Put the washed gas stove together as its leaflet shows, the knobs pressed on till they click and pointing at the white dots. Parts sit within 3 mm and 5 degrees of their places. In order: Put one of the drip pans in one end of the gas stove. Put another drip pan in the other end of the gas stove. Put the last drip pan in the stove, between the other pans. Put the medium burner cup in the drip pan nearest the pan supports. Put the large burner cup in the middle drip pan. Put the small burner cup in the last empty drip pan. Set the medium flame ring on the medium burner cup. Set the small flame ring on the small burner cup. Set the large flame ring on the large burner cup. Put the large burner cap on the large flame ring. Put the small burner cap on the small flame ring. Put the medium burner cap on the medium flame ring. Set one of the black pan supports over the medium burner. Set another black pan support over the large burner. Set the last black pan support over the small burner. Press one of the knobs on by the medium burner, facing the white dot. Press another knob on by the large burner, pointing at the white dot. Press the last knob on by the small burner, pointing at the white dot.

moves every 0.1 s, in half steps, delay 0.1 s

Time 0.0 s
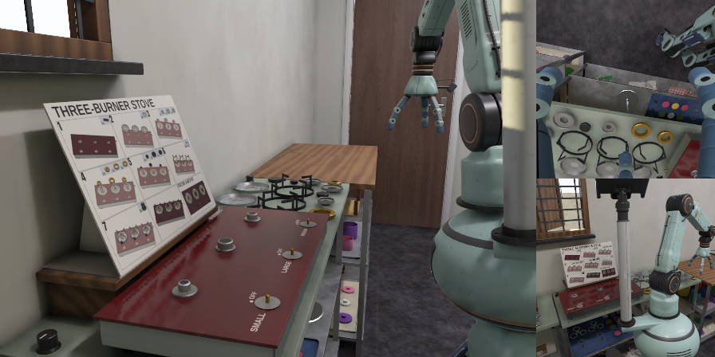C513 R613533571500600499446500416142t500418647i571541647m429541647e607430494

hold
Rt500498499i502501499m498501499
Rt500490495i509505495m491505495
Rt500481488i518510489m482510489
Rt500477483i521512484m479512484
Rt500482485i517510486m483510486
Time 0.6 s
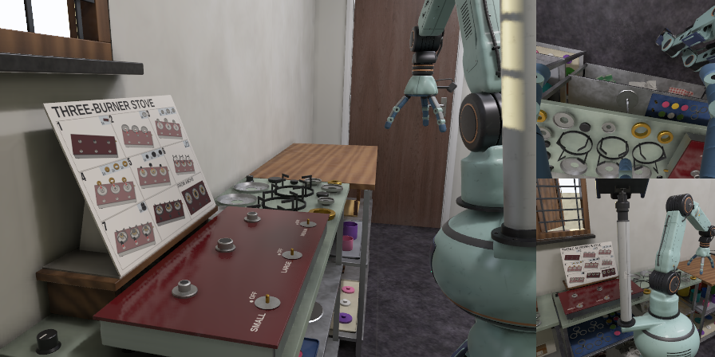C513 R613533571500600499446500416142t500401636i586549638m414549638e607430494

hold
hold
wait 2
B500500502
B499498506
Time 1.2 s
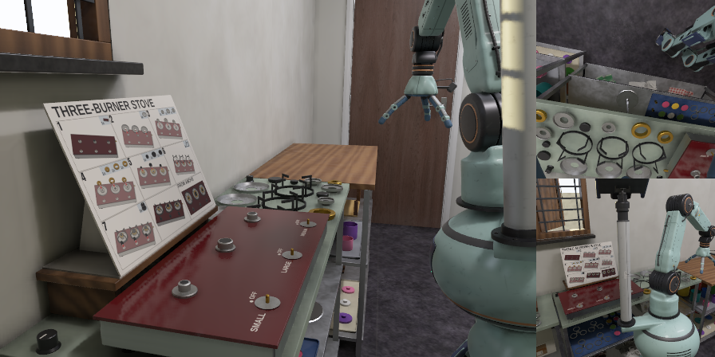C513 R613533571500600499446500416142t500391627i595555629m405555629e607430494

B498497511
B497495517
B497493522
B496492528
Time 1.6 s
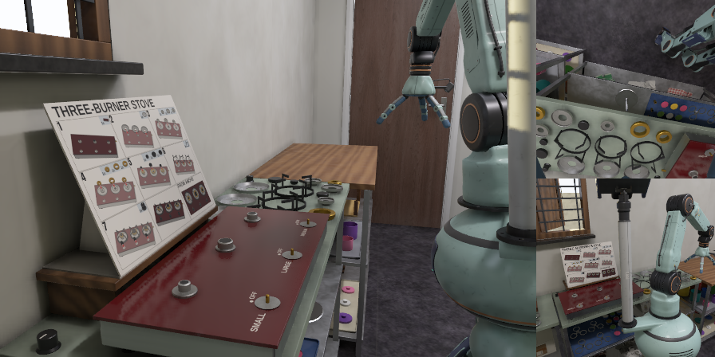C513 R611533572500600500449500414142t500391627i595555629m405555629e608430495

B495491534
B494489539
B494487544
B493486548
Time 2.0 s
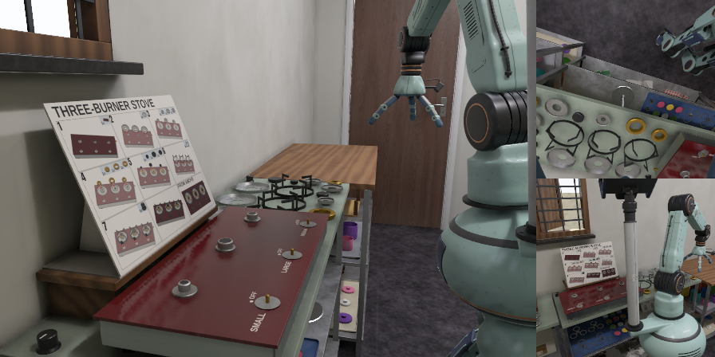C513 R605533573500600500457500410142t500391627i595555629m405555629e608430497

B492485553
B492483557
B492482561
B491481566
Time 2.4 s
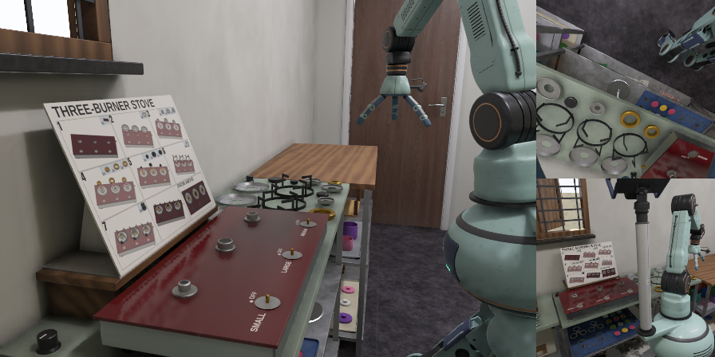C513 R594533575500600500472500404142t500391627i595555629m405555629e610430500

B490480569
B490479572
B490478576
B489477579
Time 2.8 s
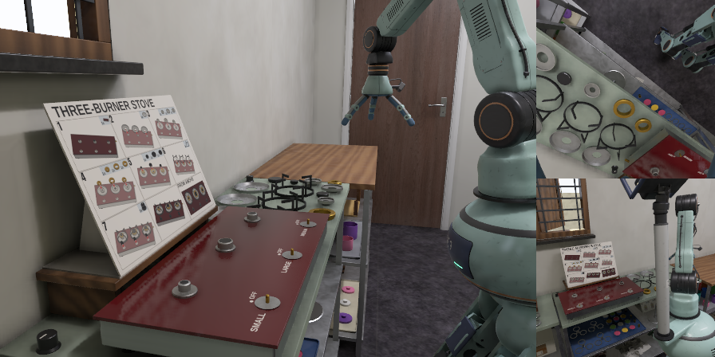C513 R578533574500600500496500400142t500391627i595555629m405555629e611430505

B489477579
B489477580
B489476584
B489475586
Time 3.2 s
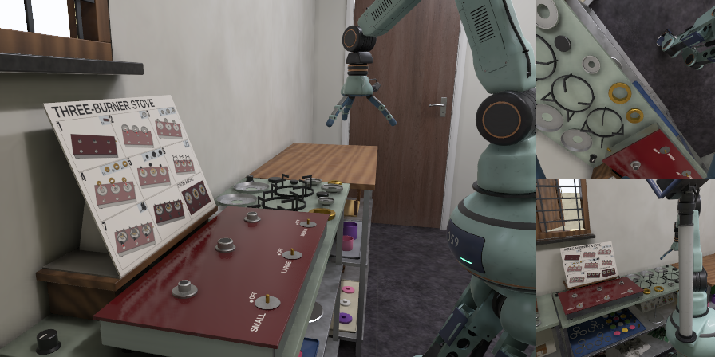C513 R562533569500600500520500402142t500391627i595555629m405555629e611430511

B489475585
B489475584
B488475585
B488475584
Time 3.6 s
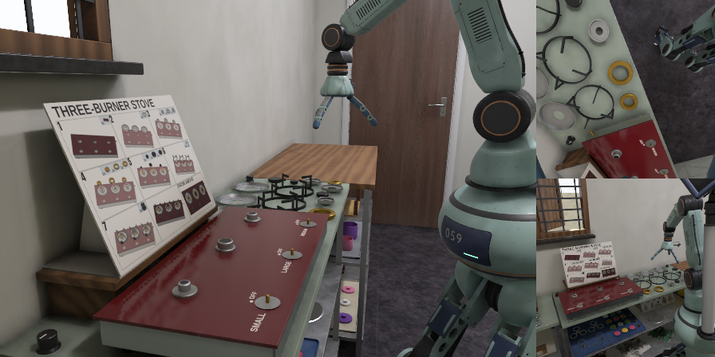C513 R548533562501600500542500409142t500391627i595555629m405555629e609430515

B489475584
B489476583
B489477581
B489477580
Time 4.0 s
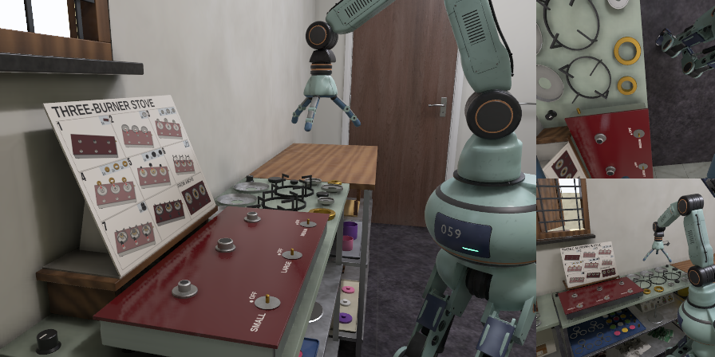C513 R536533550501600500564500423142t500391627i595555629m405555629e607430520

B490477579
B490478575
B490479572
B490480569
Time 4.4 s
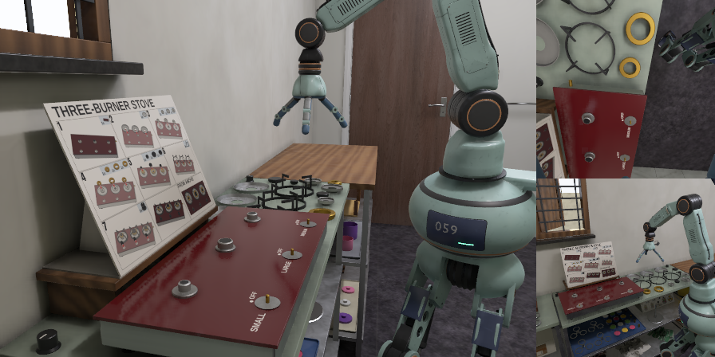C513 R526533534501600500582500442142t500391627i595555629m405555629e602430524

B491481565
B491482561
B492483558
B493485553
